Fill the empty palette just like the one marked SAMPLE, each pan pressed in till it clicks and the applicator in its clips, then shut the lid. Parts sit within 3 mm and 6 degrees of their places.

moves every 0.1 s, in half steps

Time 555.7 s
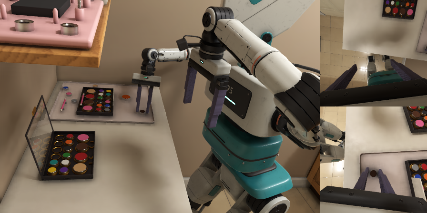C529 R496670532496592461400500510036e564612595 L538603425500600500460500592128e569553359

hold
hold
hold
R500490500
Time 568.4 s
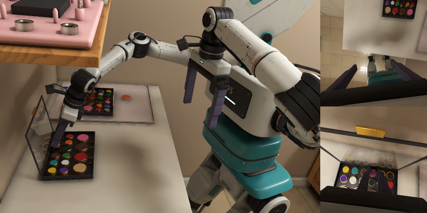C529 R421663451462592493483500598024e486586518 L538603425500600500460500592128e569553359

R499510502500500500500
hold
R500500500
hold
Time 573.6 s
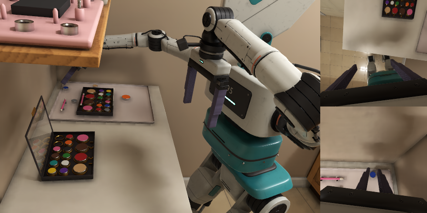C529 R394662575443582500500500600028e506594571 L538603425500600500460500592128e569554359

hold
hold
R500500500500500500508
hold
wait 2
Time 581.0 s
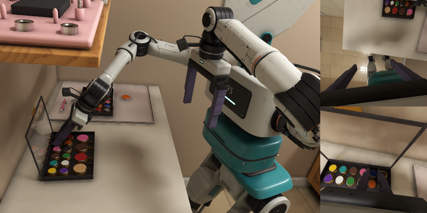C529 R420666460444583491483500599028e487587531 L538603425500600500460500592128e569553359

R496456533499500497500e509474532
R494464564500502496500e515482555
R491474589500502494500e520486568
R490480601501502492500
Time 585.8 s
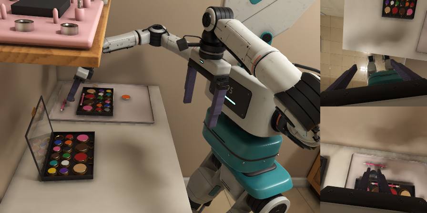C529 R413660528461592496489500599025e504587568 L538603425500600500460500592128e569553359

R510488392500496500500
R509492392500496500500
R509496392498496499500
R509498392498496499500
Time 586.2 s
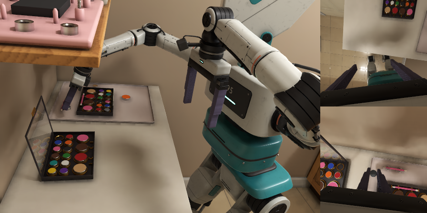C529 R415658504461592495486500599025e497585557 L538603425500600500460500592128e569553359

R509500392500496500500e469484432
R509502392500496500500
R510504392500496500500
R510514403500496500500
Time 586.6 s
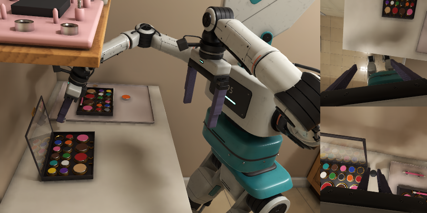C529 R417658481462592494484500599025e490582542 L538603425500600500460500592128e569553359

R506520421
R504524448497498501500
R502526479
R501520498
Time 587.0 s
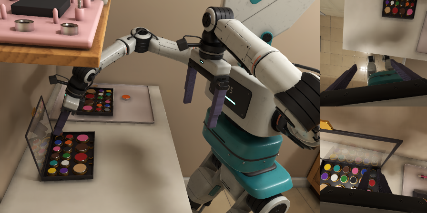C529 R418663469462592493482500598025e487585533 L538603425500600500460500592128e569553359

R499510502
hold
hold
hold
R500508500
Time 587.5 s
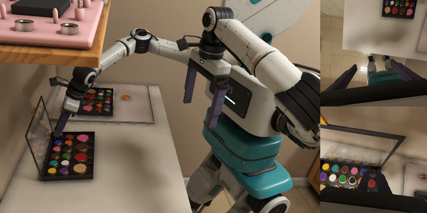C529 R418665469462592492482501598025e487585533 L538603425500600500460500592128e569553359

R500516500
R500516500
R500510500
R500506500
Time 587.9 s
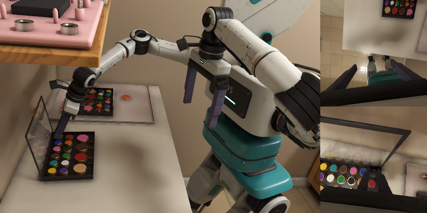C529 R418667469462592493482500598025e487587532 L538603425500600500460500592128e569553359

R501506498
hold
hold
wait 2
R500500500500500500514
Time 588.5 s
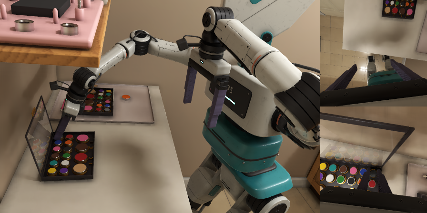C529 R418668469462592493482500598025e487587532 L538603425500600500460500592128e569553359

R500500500500500500503
hold
hold
hold
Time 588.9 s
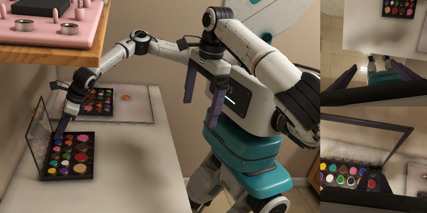C529 R418668469462592492482501598028e487587532 L538603425500600500460500592128e569553359

hold
R500486500
R500476496
R501482481
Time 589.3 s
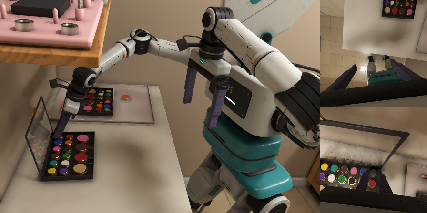C529 R418665468461592492482501598028e487586532 L538603425500600500460500592128e569553359

R504500467
R505514476
R501518492
R500516500
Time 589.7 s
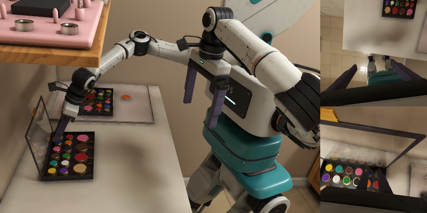C529 R419667464462592493482500598028e486587528 L538603425500600500460500592128e569553359

R500514500
hold
hold
hold
R500498500
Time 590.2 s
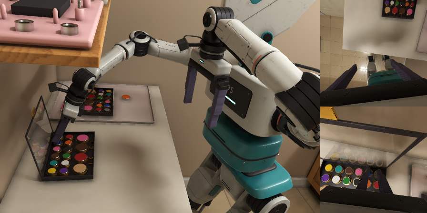C529 R419667464461592493482500598028e486587528 L538603425500600500460500592128e569553359

R501484496e501486496
R506480464e499484470
R515486430
R517500414
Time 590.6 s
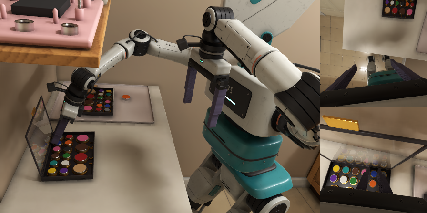C529 R420664456462592493482500598028e486585522 L538603425500600500460500592128e569553359

R515508420
R508514452
R504516484
R500516500
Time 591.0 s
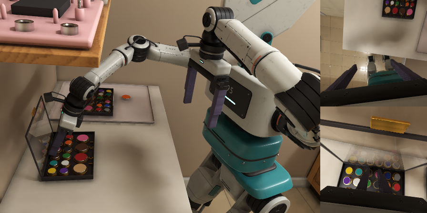C529 R422667445462592493482500598028e486587512 L538603425500600500460500592128e569553359

R499514502500498500500
hold
hold
hold
R499498502
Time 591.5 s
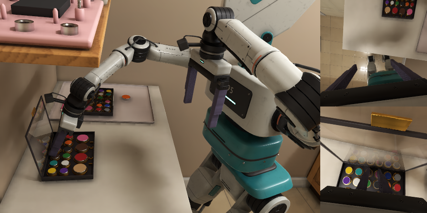C529 R422667445461592492482500598028e486588512 L538603425500600500460500592128e569553359

R500484496
R506480464
R515486430
R519500415
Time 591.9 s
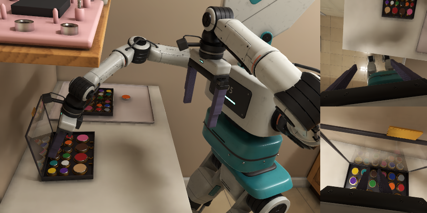C529 R423664437462592492481500598028e487587506 L538603425500600500460500592128e569553359

R515508420500502500500
R508514452
R502516484499500502500
R498516499
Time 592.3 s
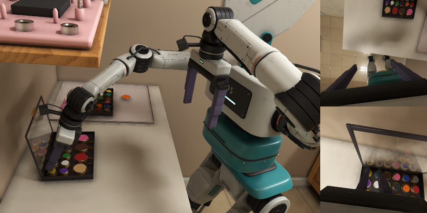C529 R425667426462592493482500598028e489591494 L538603425500600500460500592128e569553359

R500514500
hold
hold
R499492502
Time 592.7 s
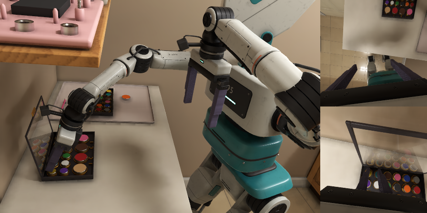C529 R425667426461592493482500598028e489591494 L538603425500600500460500592128e569553359

R499474502
R500474500
R503488499
R500498500
